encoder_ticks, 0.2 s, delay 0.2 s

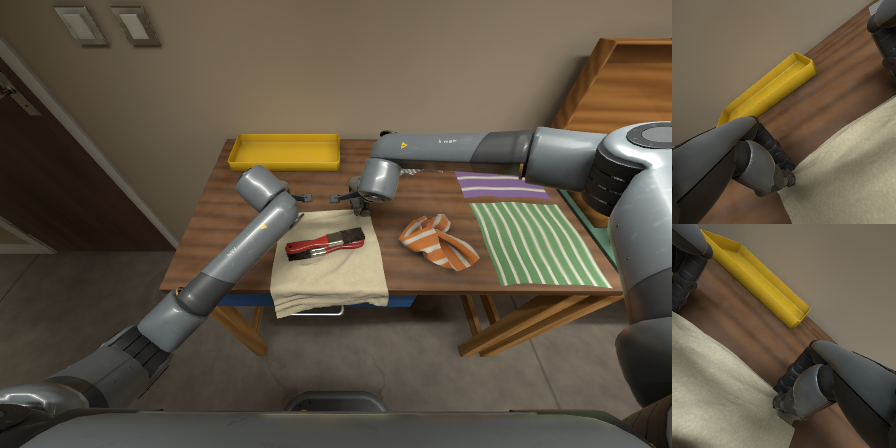R joints 81 48 -92 89 -126 50 -110, 608 -55 873, 1 0 -100, 99 11 1, 0, tips 16 36 124, 24 48 124, 6 48 125, -13 48 121. L joints 20 24 -32 105 5 -81 48, 593 143 871, 0 0 -100, -99 -11 0, 0, tips 16 -35 124, 24 -48 124, 6 -48 125, -13 -48 121. Torso joints 668. Base. Head 0 52. Camera 127 0 1416, 61 0 -79, 0 -100 0
2969,2595,1004,3061,613,2611,795,0,16,36,124,24,48,124,6,48,125,-13,48,121,2277,2326,1680,3243,2108,1125,2589,0,16,-35,124,24,-48,124,6,-48,125,-13,-48,121,668,0,0,2048,2049,2640

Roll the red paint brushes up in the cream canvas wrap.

2980,2602,1010,3061,632,2617,780,0,21,69,110,23,31,116,6,39,120,-13,48,121,2289,2326,1688,3252,2116,1106,2583,0,20,-68,110,23,-31,116,6,-39,120,-13,-48,121,668,0,0,2048,2051,2639
